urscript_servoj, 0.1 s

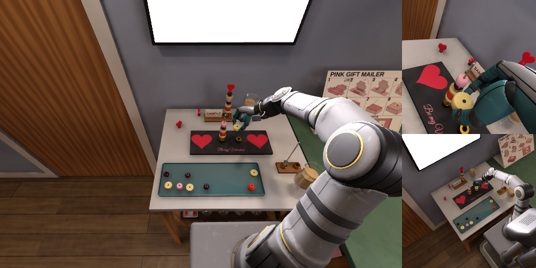R joints 52 22 44 105 30 42 -54, 499 7 175, -14 26 -96, 89 45 -1, 15, tips 12 21 104, 12 59 106, 5 36 57. Torso joints 547. Base. Head -1 50. Camera 17 157 696, 65 -1 -76, -1 -100 0
servoj([0.9126, 0.3862, 0.7623, 1.8385, 0.5153, 0.7315, -0.9394])
rq_move(209)
set_thumb([0.012, 0.021, 0.104])
set_index([0.012, 0.059, 0.106])
set_middle([0.005, 0.036, 0.057])
set_torso([0.547])
set_base([0.000, 0.000, 0.0000])
set_head([-0.0124, 0.8654])

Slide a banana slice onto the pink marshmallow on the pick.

servoj([0.7445, 0.4326, 0.7129, 1.6449, 0.4100, 0.7818, -0.7358])
rq_move(255)
set_thumb([0.013, 0.025, 0.104])
set_index([0.013, 0.054, 0.104])
set_base([0.000, 0.000, -0.0006])
